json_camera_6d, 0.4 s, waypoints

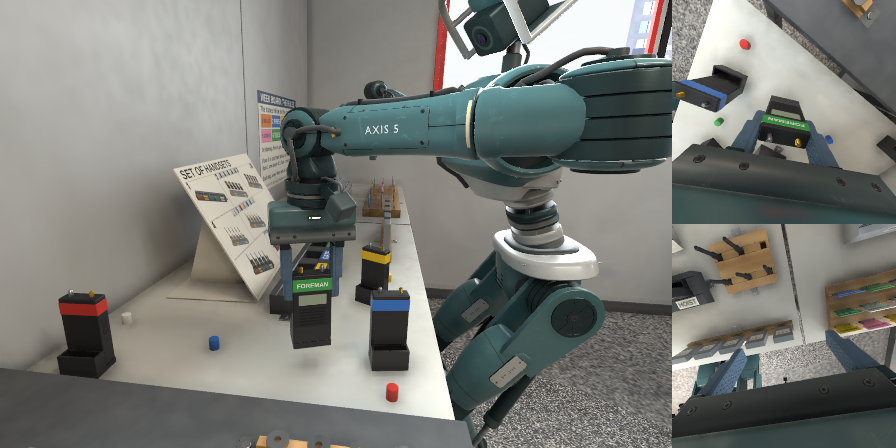R 129 -237 1261, -1 97 25, 14 -25 96, 110. L -34 89 509, -2 97 25, -97 4 -23, 54. Base. Camera 346, 2 -97 -26
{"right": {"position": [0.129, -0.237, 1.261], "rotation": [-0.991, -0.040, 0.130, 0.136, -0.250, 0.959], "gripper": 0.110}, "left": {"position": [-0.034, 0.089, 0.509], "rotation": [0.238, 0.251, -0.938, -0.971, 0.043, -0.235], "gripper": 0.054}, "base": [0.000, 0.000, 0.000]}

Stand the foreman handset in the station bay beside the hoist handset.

{"right": {"position": [0.129, -0.237, 1.262], "rotation": [-0.991, -0.040, 0.130, 0.136, -0.250, 0.959], "gripper": 0.110}, "left": {"position": [-0.035, 0.021, 0.635], "rotation": [0.558, 0.223, -0.800, -0.830, 0.127, -0.543], "gripper": 0.044}, "base": [0.000, 0.000, 0.000]}
